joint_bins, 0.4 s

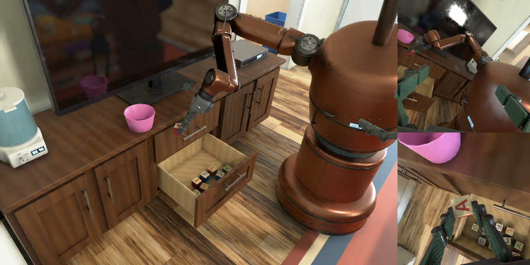R joints 77 101 -78 130 52 -71 -61, 641 -510 430, 32 -36 -88, -82 -57 -6, 39. L joints 46 45 7 116 -47 83 -23, 470 111 752, -29 -95 -10, -90 24 37, 138. Torso joints 71. Camera 1342 201 1176, -59 -52 -61, -69 73 5

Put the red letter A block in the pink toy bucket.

153 136 153 100 185 114 58 0 128 128 128 128 128 128 128 255 128
